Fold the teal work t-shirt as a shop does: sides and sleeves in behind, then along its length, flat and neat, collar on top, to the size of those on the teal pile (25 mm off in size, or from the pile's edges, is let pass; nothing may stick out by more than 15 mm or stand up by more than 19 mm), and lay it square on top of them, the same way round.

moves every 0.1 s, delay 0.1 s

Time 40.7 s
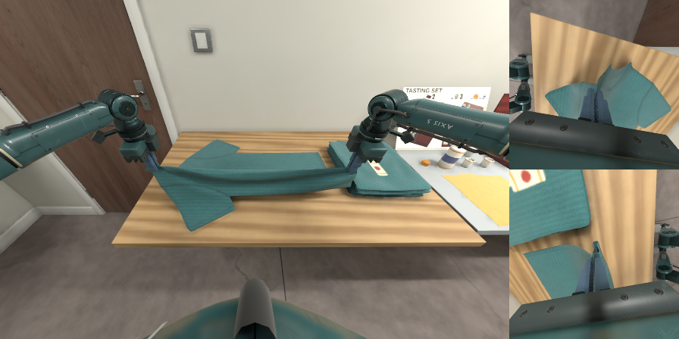C539 R576591363499599513501513401005e612535289 L420593362500599513500487599003e386544288 E500540

R500473496505500500500 L500474495505500500500
R500474495505500500500 L499474495505500500500
R500475496506500500500 L500474496506500500500
R500475496507500499500 L500474496507500500500
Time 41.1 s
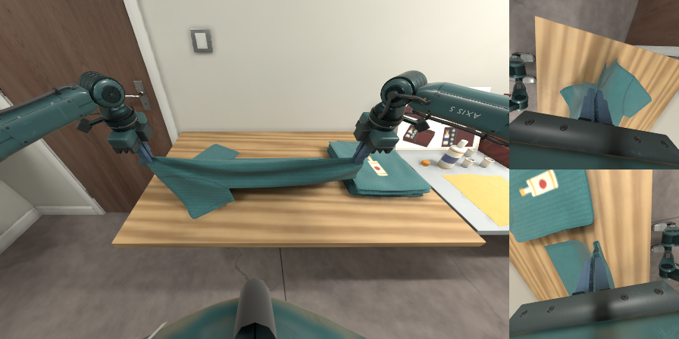C539 R576579361499598521500521402005e616530284 L420581360500598522500478598003e382540284 E500540

R500474495507500500500 L500475494507500501500
R500474494508500500500 L500475493508500500500
R501475493508500500500 L500475493508500500500
R500474493508500500500 L499475493508500500500e492491488
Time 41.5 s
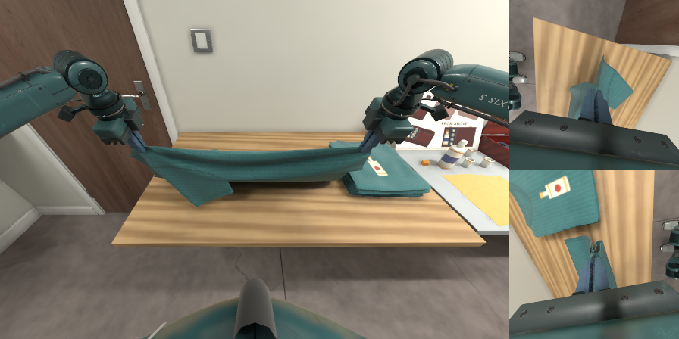C539 R576569359500595531501531405005e618528280 L420571358500595531500469595003e380538281 E500540

R500474493508500500500 L500474492508500500500
R500475491507500500500 L500475491508500500500
R500475491507500500500e507494487 L500475491508500500500
R500475491508500500500e506493487 L500475491508500500500
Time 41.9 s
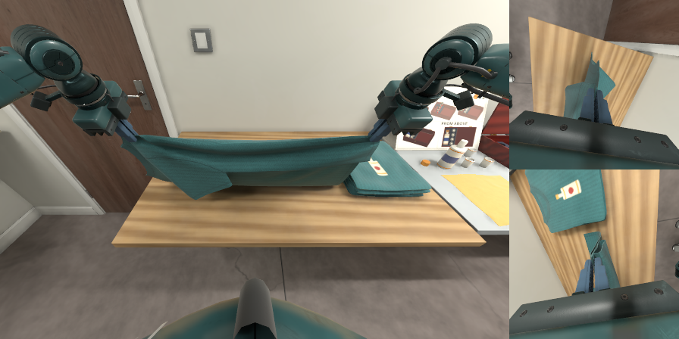C539 R576558355499591542501542409005e622527275 L420560355500591542500458591003e377535276 E500540

R500476491508500500500 L500476490507500500500
R501481492506500500500 L500481492506500500500
R501486495504500500500 L500487494504500500500
R500493497 L499493497
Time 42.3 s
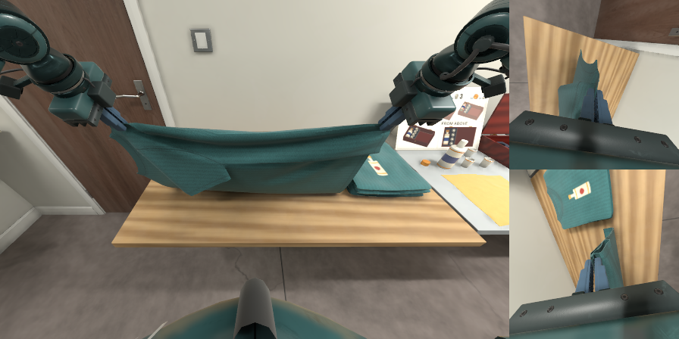C539 R576548351499585552501552415005e624524269 L420550351500585552500448585003e374533271 E500540

L499497499501500500500
L500500501
hold
hold
